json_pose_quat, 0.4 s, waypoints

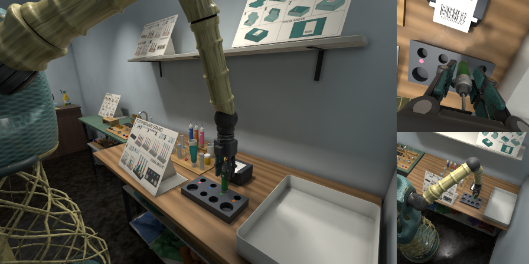R 584 -588 928, 1 0 -100, -7 -100 0, 37. Base. Camera 7 -945 1335, 72 62 -32, 65 -76 -2
{"arm": {"position": [0.584, -0.588, 0.928], "rotation": [0.001, 0.999, -0.034, 0.005], "gripper": 0.037}, "base": [0.000, 0.000, 0.000]}

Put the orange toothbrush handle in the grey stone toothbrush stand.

{"arm": {"position": [0.595, -0.588, 0.985], "rotation": [0.002, 0.999, -0.034, 0.005]}}
